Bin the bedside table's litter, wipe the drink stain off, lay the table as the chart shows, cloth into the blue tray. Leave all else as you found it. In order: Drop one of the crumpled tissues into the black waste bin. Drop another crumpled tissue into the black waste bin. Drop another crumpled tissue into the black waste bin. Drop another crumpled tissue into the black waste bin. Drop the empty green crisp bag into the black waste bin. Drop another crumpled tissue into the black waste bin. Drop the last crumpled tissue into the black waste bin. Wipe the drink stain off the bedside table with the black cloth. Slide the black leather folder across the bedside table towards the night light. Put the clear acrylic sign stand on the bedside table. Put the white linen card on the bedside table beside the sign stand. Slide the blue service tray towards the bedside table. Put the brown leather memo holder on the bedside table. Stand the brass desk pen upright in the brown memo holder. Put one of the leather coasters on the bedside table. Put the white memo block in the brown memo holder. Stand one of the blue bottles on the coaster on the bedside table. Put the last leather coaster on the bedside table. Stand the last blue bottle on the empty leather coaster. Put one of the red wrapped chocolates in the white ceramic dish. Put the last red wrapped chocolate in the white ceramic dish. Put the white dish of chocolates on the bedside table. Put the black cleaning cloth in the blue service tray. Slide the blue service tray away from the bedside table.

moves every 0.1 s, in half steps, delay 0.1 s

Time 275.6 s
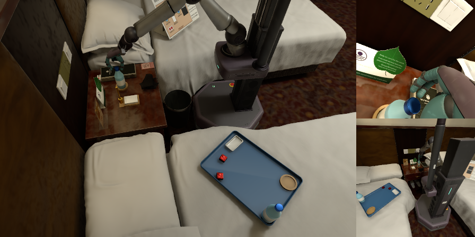C554 R409710497495600494401496510045t515517624i524577626m506576625r490542560l478540555e515617516

R506456499500498500500l500500503
R528446481500492502500t500488500i500512500m500513500
R560458454499482504500t500479500i500522500m500522500r500500502
R591482430499472504500i500519500l501500501
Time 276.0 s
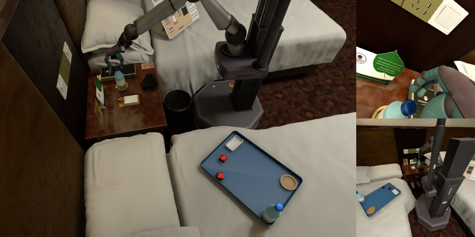C554 R410705496495600494400496509049t515515624i524579626m506579625r490539564l478539559e518614516

R606500416499466506500r500501501
R612510414499464506500t500496500r500501501
R613514412499464506500
R615514412499466504500
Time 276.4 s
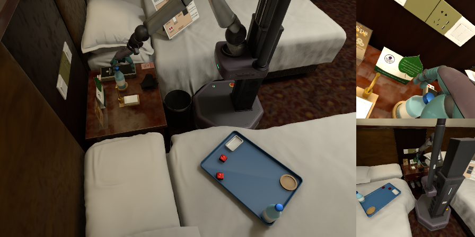C554 R426704484493600493401492491087t515496624i524598626m506598625r490540566l479539559e527606515

R614514414499466504500
R614514414499464504500
R612514414499464504500
R614514414497464504500
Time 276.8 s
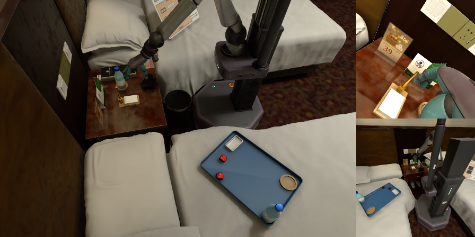C554 R444706469492599492405490472088t515495625i524598626m506598625r490540566l479539560e536601512

R614514414497464504500
R616514416497464506500
R615516418497464504500
R615516418497462504500
